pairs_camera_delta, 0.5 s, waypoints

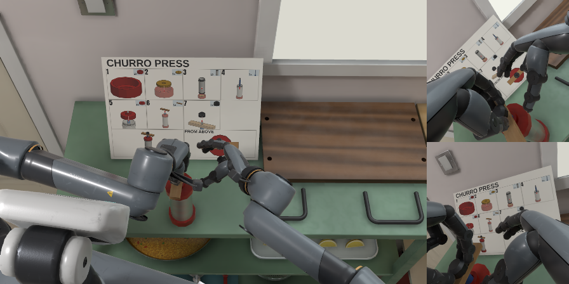R -27 56 1182, -81 23 54, 12 -83 54, 88, tips 17 -5 123, 28 99 125, 6 99 125, -13 40 66. L -80 72 1144, -1 55 84, -20 82 -54, 19, tips 17 -29 123, 25 -64 125, 6 -65 125, -13 -40 58. Base. Camera 1223, 0 -55 -84

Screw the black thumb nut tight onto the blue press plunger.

R: position x=+0 y=+1 z=-1 grip=+1 thumb thumb_x=+0 thumb_y=+0 thumb_z=+0 index index_x=+0 index_y=+0 index_z=+0 middle middle_x=+0 middle_y=+0 middle_z=+0 ring ring_x=+0 ring_y=+0 ring_z=-1 | L: position x=-2 y=+0 z=+0 rotation rx=-0.5 ry=+23.0 rz=+34.8 grip=-16 thumb thumb_x=+2 thumb_y=-20 thumb_z=-7 index index_x=-1 index_y=+10 index_z=-3 middle middle_x=+0 middle_y=+11 middle_z=-5 ring ring_x=+0 ring_y=-3 ring_z=-2 | base forward=+0 left=+0 turn_left=+0.0
